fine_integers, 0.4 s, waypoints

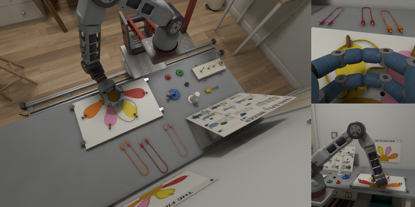R 602 -430 59, 92 23 -31, 24 -97 0, 0, tips 18 -6 132, 18 5 132, -18 7 131, -18 -7 131. Base. Camera 891 -418 790, -27 22 -94, 42 90 9
60165,-43017,5939,-24155,-2988,-17522,0,1842,-571,13150,1842,495,13195,-1842,658,13106,-1842,-673,13079,0,0,0

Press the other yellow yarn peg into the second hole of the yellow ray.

60176,-43006,6200,-24143,-3044,-17596,0,1842,168,12706,1842,-650,12542,-1842,-245,12597,-1842,266,12590,-1,1,-2
